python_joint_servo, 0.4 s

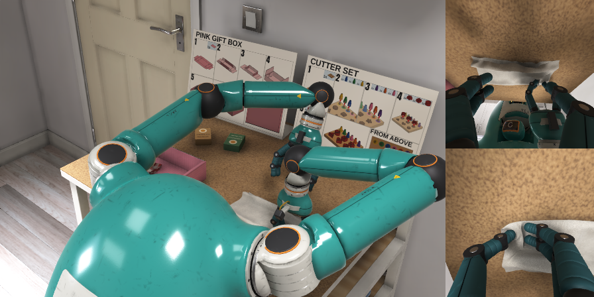R joints 129 58 -93 126 98 -73 0, 388 -77 16, -1 0 -100, -5 100 0, 14, tips 0 -16 144, 12 15 145, -12 15 145. L joints 128 31 -82 59 -57 106 -32, 504 -3 104, -44 1 -90, -1 -100 -1, 89, tips 0 54 146, 12 -53 147, -12 -52 147. Torso joints 346. Base. Camera -496 -550 897, 67 53 -53, 62 -78 0
right.servo_j([2.247, 1.014, -1.624, 2.201, 1.712, -1.279, 0.004])
right.gripper.move(0.014)
right.move_thumb(0.000, -0.016, 0.144)
right.move_index(0.012, 0.015, 0.145)
right.move_middle(-0.012, 0.015, 0.145)
left.servo_j([2.225, 0.546, -1.426, 1.025, -0.998, 1.853, -0.556])
left.gripper.move(0.089)
left.move_thumb(0.000, 0.054, 0.146)
left.move_index(0.012, -0.053, 0.147)
left.move_middle(-0.012, -0.052, 0.147)
torso.move(0.346)
base.move(0.000, 0.000, 0.000)

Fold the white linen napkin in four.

right.servo_j([2.238, 1.012, -1.629, 2.204, 1.700, -1.272, 0.008])
right.gripper.move(0.000)
right.move_thumb(0.000, -0.003, 0.139)
right.move_index(0.012, 0.002, 0.142)
right.move_middle(-0.012, 0.003, 0.142)
left.servo_j([2.226, 0.544, -1.426, 1.023, -0.998, 1.854, -0.557])
left.gripper.move(0.090)
